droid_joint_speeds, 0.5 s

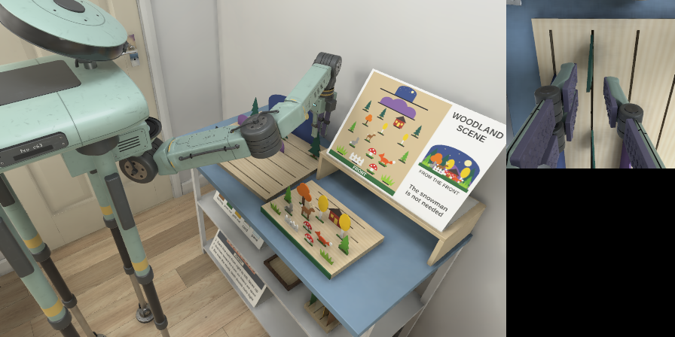R joints 49 108 -84 69 -75 101 -72, 814 -133 140, 0 0 -100, -100 -8 0, 24. Torso joints 575. Base. Camera 2 -839 824, 46 62 -63, 81 -59 1

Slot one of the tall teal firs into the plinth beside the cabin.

[0.06, -0.10, -0.06, 0.14, -0.06, -0.11, 0.05, 0.80, 0.000, 0.000, 0.000, 0.000]
